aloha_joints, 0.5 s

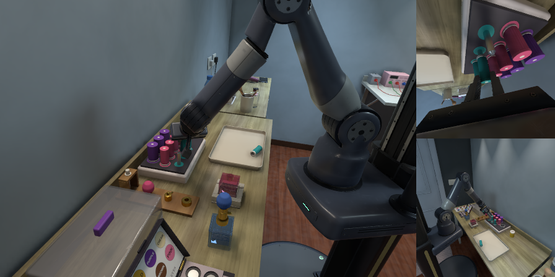R joints 8 44 98 -71 47 -52, 495 -221 926, 11 -72 -68, 99 15 0, 23. Torso joints 528. Base. Camera 527 545 1344, -13 -87 -48, -99 13 4
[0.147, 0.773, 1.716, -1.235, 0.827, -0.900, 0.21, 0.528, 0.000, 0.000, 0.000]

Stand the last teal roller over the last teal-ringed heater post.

[0.147, 0.822, 1.712, -1.274, 0.815, -0.844, 0.35, 0.528, 0.000, 0.000, 0.000]
